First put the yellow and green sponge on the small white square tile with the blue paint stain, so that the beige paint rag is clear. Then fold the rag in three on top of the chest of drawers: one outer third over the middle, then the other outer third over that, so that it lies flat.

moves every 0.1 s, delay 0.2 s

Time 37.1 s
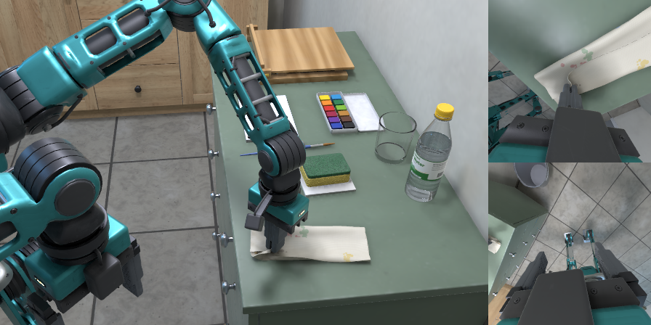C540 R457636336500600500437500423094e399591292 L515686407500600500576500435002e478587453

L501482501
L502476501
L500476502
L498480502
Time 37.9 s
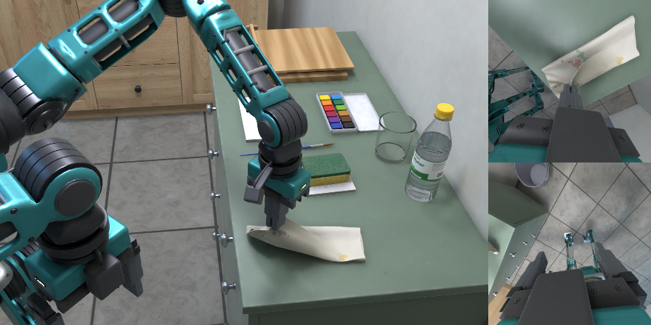C540 R457636336500600500437500423094e399591292 L515671408500600500576500435002e473583458

hold
hold
hold
L501501505
L501502511
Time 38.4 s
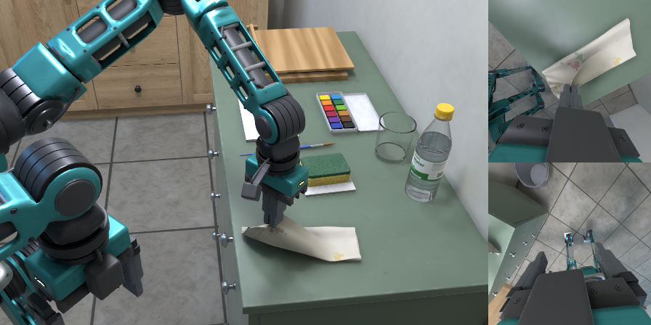C540 R457636336500600500437500422094e399591292 L514670408500600500576500435002e472582459

L500505517e495503511
L500507520
L500508517
L499508511
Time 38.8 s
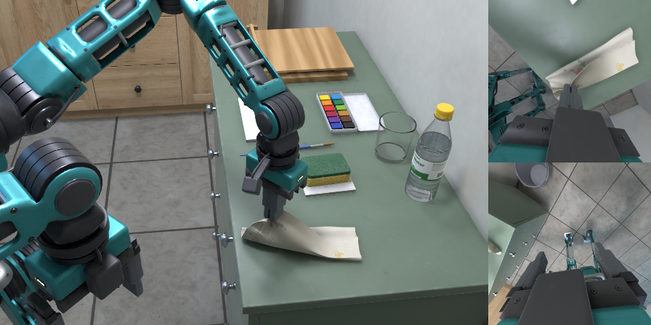C540 R457636336500600500437500422094e399591292 L514672414500600500576500435002e471583462

L499505505
hold
hold
hold
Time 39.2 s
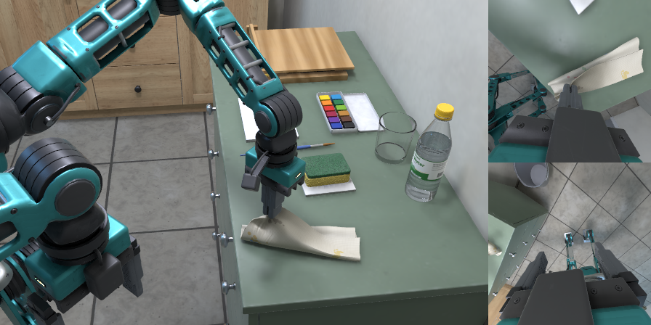C540 R457636336500600500437500423094e399591292 L514675418500600500576500435002e470585465

L495503502
L490507503
L489513500
L490518496
L492518494500502500500
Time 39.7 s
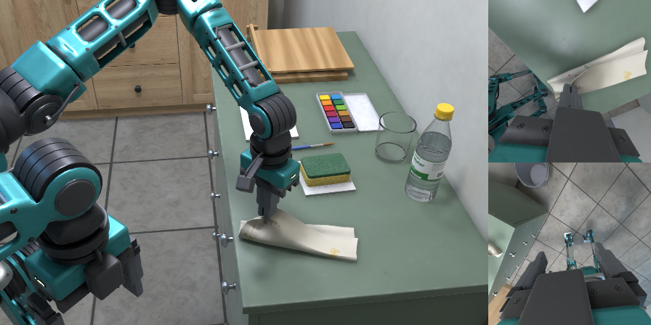C540 R457636336500600500437500423094e399591292 L511677418500600500576500435002e469585467

L495514493500504500500
L497511493500504500500
L498508494500504500500
L498504497
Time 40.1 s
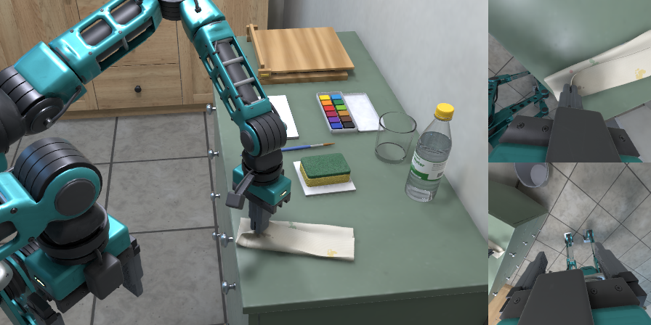C540 R457636336500600500437500422094e399591292 L508684416500600500573500432002e471587465

L499501499
hold
hold
L501499503
L502498506
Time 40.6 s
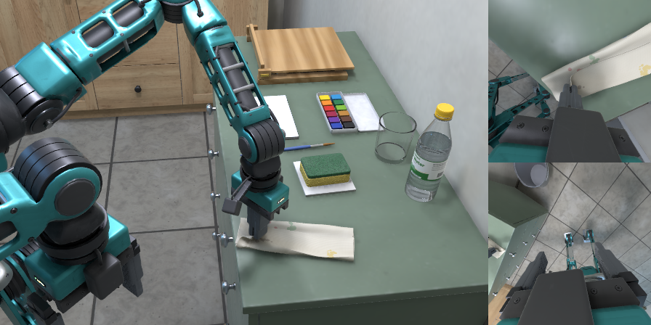C540 R457636336500600500437500422094e399591292 L508685415500600500572500430002e473588463

L502498508
L501499508
L500501508
L500502507
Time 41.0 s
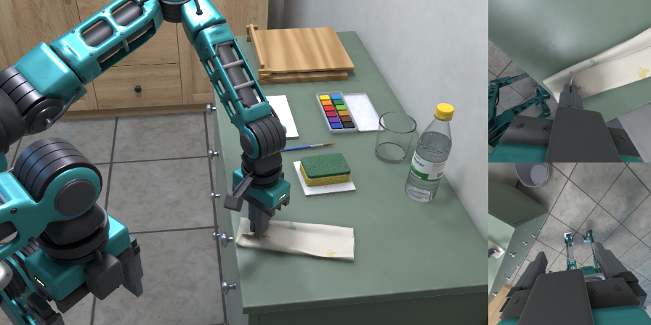C540 R457636336500600500437500422094e399591292 L509685417500600500572500430002e472589465

hold
hold
hold
L500500500500501500520
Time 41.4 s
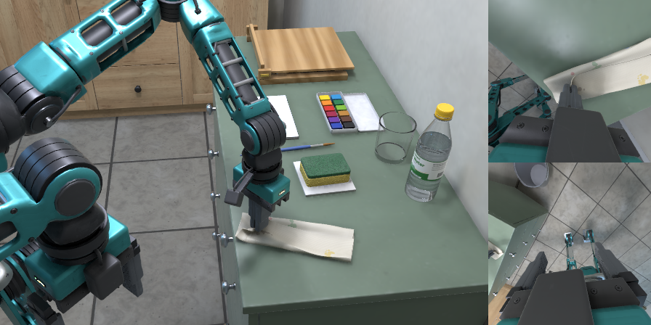C540 R457636336500600500437500423094e399591292 L509685419500600500572500430002e471589467

hold
L500500500500500500500
hold
hold
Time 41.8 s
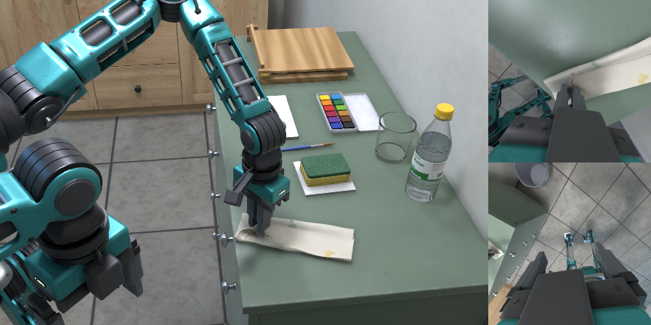C540 R457636336500600500437500423094e399591292 L509685419500600500571500430016e471589467

hold
L500498500500501500500
L500494500500502500500
L500489500500505500500
L501484499500509500500
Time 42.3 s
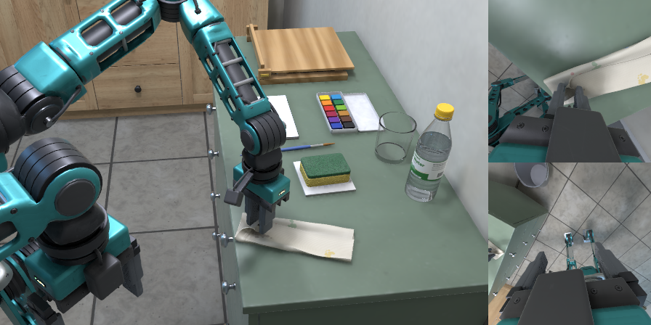C540 R457636336500600500437500423094e399591292 L509685419500600500571500429022e470589467

L502483497500511500492
L504487494500512500500
L505493493500510500490
L503497495500507500500
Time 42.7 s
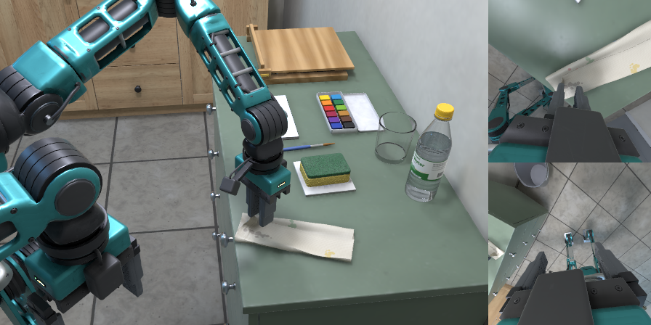C540 R457636336500600500437500423094e399591292 L509679419500600500562500421022e469587469

L502498497500504500500
hold
hold
hold
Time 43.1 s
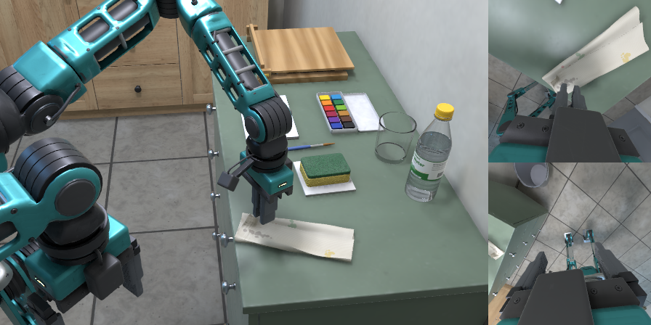C540 R457636336500600500437500423094e399591292 L511677417500600500552500415012e470588467

L496505501500500500497
L492510503e498500502
L489515506e498501503
L488517508
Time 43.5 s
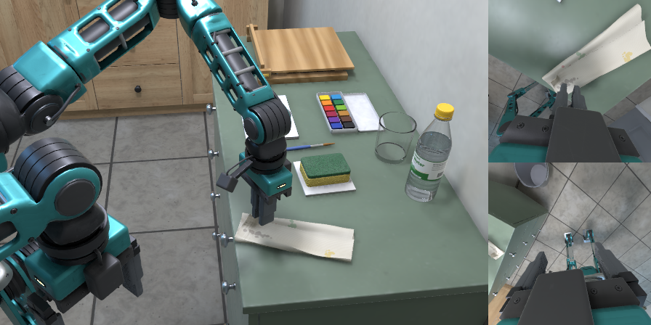C540 R457636336500600500437500422094e399591292 L509678417500600500552500415012e470588468

L490518511
L493516514
L494510516
L493506517
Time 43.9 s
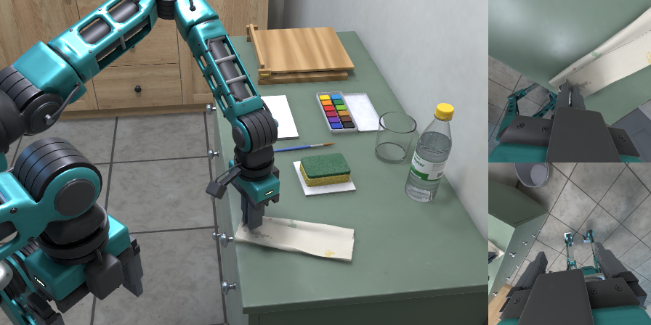C540 R457636336500600500437500422094e399591292 L505685421500600500552500415008e469589470

L495505513500500500503
L498505508500500500503
L499503503500500500497
hold
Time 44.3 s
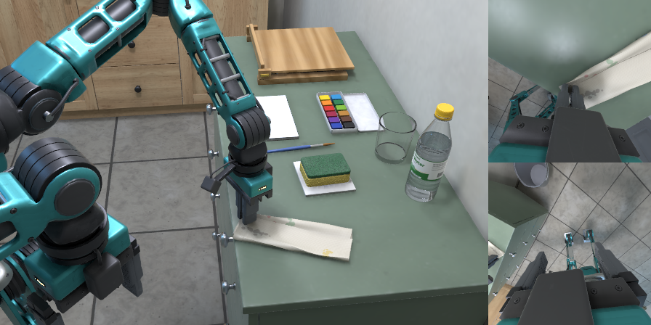C540 R457636336500600500437500423094e399591292 L503688427500600500552500415008e466589473

L500502501500500500494
L500501500500500500505
L500501500
hold
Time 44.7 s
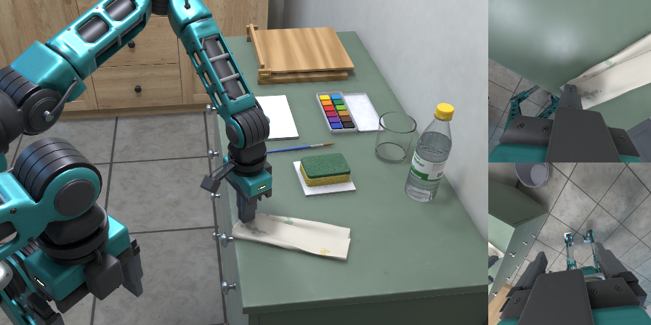C540 R457636336500600500437500423094e399591292 L503689428500600500552499415000e465589473

hold
L500496500
L500489500501500501505
L500477500
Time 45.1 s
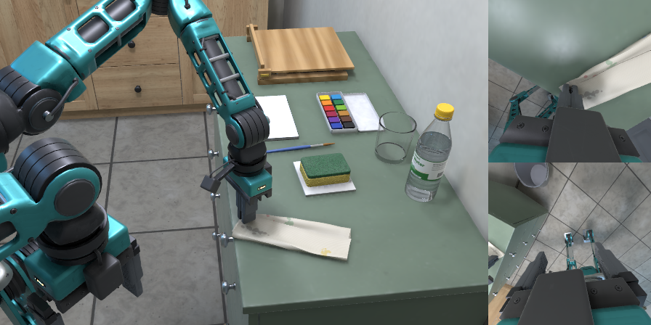C540 R457636336500600500437500422094e399591292 L503688428500600500552499415005e465589473

L499466500500500500511
L493462500
L486462499500500500540e477473500
L477463498
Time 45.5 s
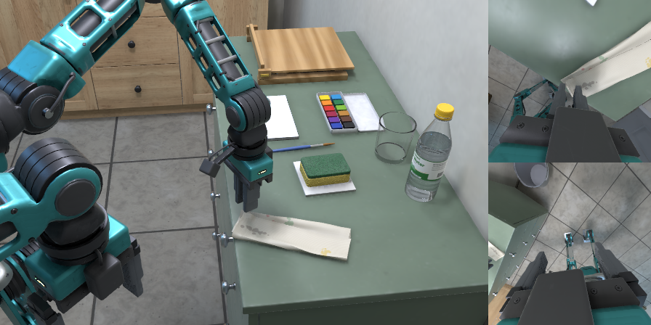C540 R457636336500600500437500423094e399591292 L502677428500600500552500415020e462583473

L469466498500500500540
L467470499500500500540
L470474499500500501540
L479482499500500501538
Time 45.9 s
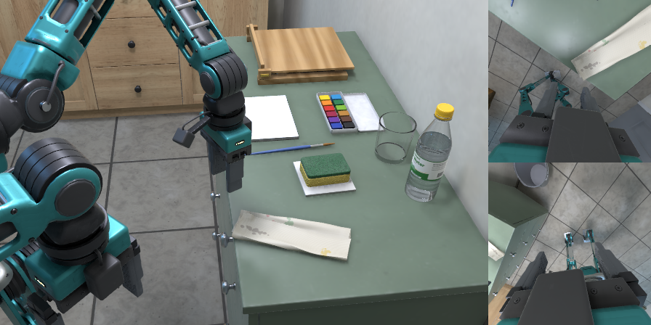C540 R457636336500600500437500423094e399591292 L491661427501600500552500415051e449572474

L487489499e488499505
L494495499e495502505
hold
hold
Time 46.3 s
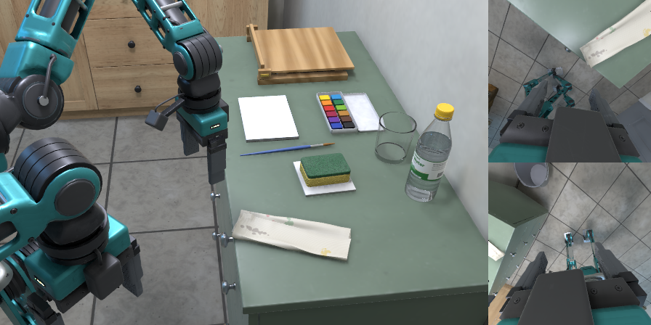C540 R457636336500600500437500422094e399591292 L483654427500600500552500415087e439567477

hold
hold
hold
hold
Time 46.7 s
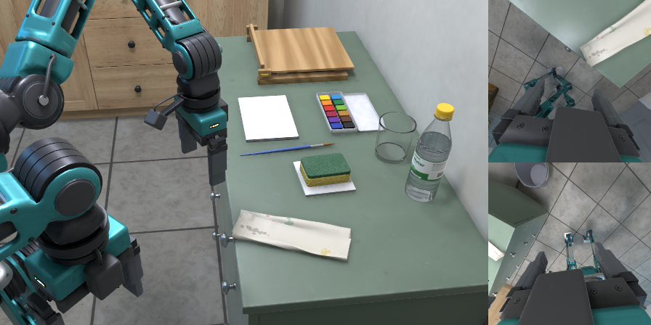C540 R457636336500600500437500422094e399591292 L483654427500600500552500415094e439568477

hold
hold
hold
hold
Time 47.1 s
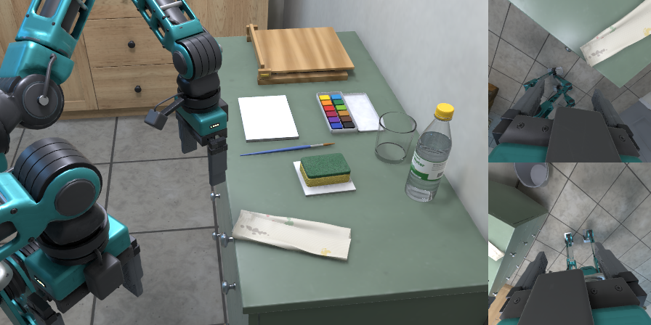C540 R457636336500600500437500422094e399591292 L483654427500600500552500415094e439568477

done
